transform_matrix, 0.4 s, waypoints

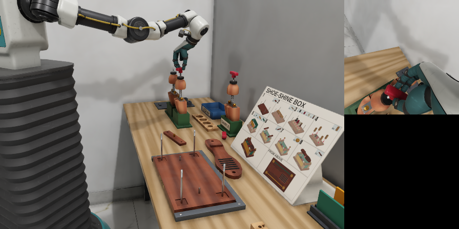R 578 -387 304, 0 0 -100, 24 97 0, 18, tips 15 30 125, 24 63 125, 6 63 126, -10 40 66, -21 39 59. Base. Camera -636 -1089 536, 80 50 -33, 53 -85 -1
matrix: -0.971 0.238 0.005 0.578 0.238 0.971 -0.003 -0.387 -0.005 -0.002 -1.000 0.304; gripper: 0.018; thumb: 0.015 0.030 0.125; index: 0.024 0.063 0.125; middle: 0.006 0.063 0.126; ring: -0.010 0.040 0.066; little: -0.021 0.039 0.059
base: 0.000 0.000 0.000

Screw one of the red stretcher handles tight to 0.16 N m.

matrix: -0.852 0.523 0.000 0.576 0.523 0.852 -0.002 -0.387 -0.002 -0.002 -1.000 0.303; gripper: 0.004; thumb: 0.015 0.033 0.123; index: 0.024 0.058 0.125; middle: 0.006 0.062 0.125
